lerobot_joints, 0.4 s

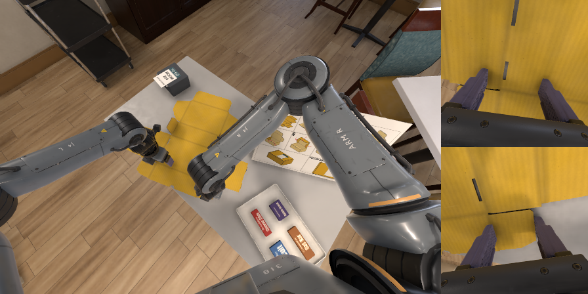R joints 90 7 -119 117 -60 -18 57, 306 0 816, 7 8 -99, -65 -75 -11, 61. L joints 91 24 -119 89 -62 2 -65, 499 148 815, 0 0 -100, -65 -76 0, 80. Torso joints 480. Base. Head -20 69. Camera 212 -19 1508, 34 -13 -93, -35 -94 0
{"right_j1.pos": 90.2, "right_j2.pos": 7.2, "right_j3.pos": -119.0, "right_j4.pos": 117.2, "right_j5.pos": -60.2, "right_j6.pos": -17.9, "right_j7.pos": 56.7, "right_grip.pos": 65, "left_j1.pos": 91.3, "left_j2.pos": 23.8, "left_j3.pos": -119.0, "left_j4.pos": 89.0, "left_j5.pos": -61.6, "left_j6.pos": 1.8, "left_j7.pos": -65.5, "left_grip.pos": 85, "t1.pos": 480.4, "forward.pos": 0.0, "left.pos": 0.0, "turn_left.pos": 0.0, "pan.pos": -20.4, "tilt.pos": 68.8}

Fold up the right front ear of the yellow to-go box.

{"right_j1.pos": 91.5, "right_j2.pos": 7.3, "right_j3.pos": -117.4, "right_j4.pos": 117.9, "right_j5.pos": -61.2, "right_j6.pos": -16.8, "right_j7.pos": 57.5, "right_grip.pos": 64, "left_j1.pos": 90.4, "left_j2.pos": 23.5, "left_j3.pos": -119.4, "left_j4.pos": 88.2, "left_j5.pos": -60.7, "left_j6.pos": 1.3, "left_j7.pos": -65.8, "left_grip.pos": 85, "t1.pos": 479.4, "forward.pos": 0.1, "left.pos": 0.1, "turn_left.pos": 0.0, "pan.pos": -20.4, "tilt.pos": 68.7}
